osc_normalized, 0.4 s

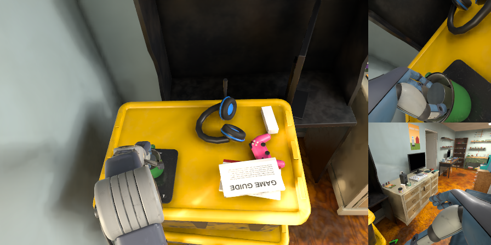R 507 -23 1403, -10 76 -65, 99 16 3, 81, tips 13 -10 103, 18 89 104, 3 90 105, -11 90 102. L 28 696 1117, 0 0 -100, 4 -100 0, 24, tips 12 -14 104, 12 -64 105, 5 -37 53, -8 -36 47. Camera 274 219 1963, -12 60 -79, 99 4 -12

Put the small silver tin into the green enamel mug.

[0.000, 0.000, 0.000, 0.000, 0.000, 0.000, -1.00, 0.000, 0.000, 0.000, 0.000, 0.000, 0.000, 0.000, 0.000, 0.000, 0.000, 0.000, 0.000, 0.000, 0.000, 0.000, 0.000, 0.000, 0.000, 0.31, -0.008, 0.084, 0.007, -0.007, -0.085, 0.006, 0.000, 0.000, 0.000, 0.000, 0.000, 0.000]
